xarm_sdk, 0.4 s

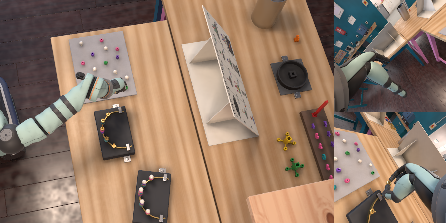R 600 -407 117, 0 0 -100, 98 22 0, 5, tips 15 26 90, 15 50 91, 6 37 59. L 513 225 315, 0 0 -100, -100 0 0, 81, tips 13 10 103, 18 -89 104, 3 -90 105. Base. Camera 340 -1145 1874, 21 32 -92, 93 -34 9
right.set_servo_cartesian([600.0, -406.7, 116.9, 179.8, 0.0, 102.8])
right.set_gripper_position(49)
right.move_thumb(14.9, 26.1, 90.3)
right.move_index(15.1, 50.0, 91.4)
right.move_middle(5.6, 36.5, 59.4)
left.set_servo_cartesian([512.9, 225.3, 314.6, 179.9, 0.0, -90.0])
left.set_gripper_position(850)
left.move_thumb(12.8, 10.3, 103.3)
left.move_index(17.8, -89.0, 104.3)
left.move_middle(3.4, -89.5, 105.2)
base.move(0.0, 0.0, 0.0)

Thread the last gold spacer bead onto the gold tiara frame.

right.set_servo_cartesian([567.2, -501.9, 121.6, 180.1, 0.0, 102.7])
right.set_gripper_position(35)
right.move_thumb(15.2, 27.3, 90.0)
right.move_index(15.0, 48.8, 90.9)
right.move_middle(5.6, 36.5, 60.1)
left.set_servo_cartesian([513.1, 225.3, 314.5, 179.9, 0.0, -90.0])
